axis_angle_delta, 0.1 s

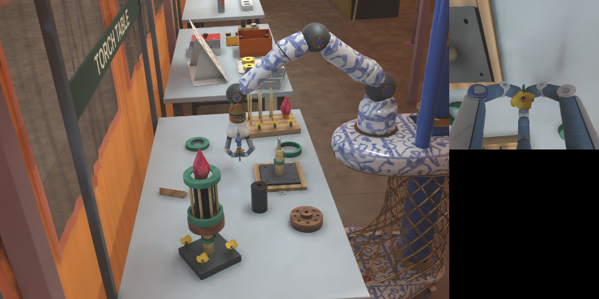R 586 65 72, 0 -1 -100, 85 -53 1, 8, tips 0 -13 132, 10 5 133, -10 5 133. Base. Camera 618 1648 985, 1 -87 -49, -100 2 -6

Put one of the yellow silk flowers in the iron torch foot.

position: -1.5 5.2 -0.2; rotation: 0.02 -0.04 1.00 9.8; gripper: 0.0; thumb: 0.0 0.1 0.0; index: -0.5 -0.2 -0.3; middle: 0.5 -0.2 -0.3
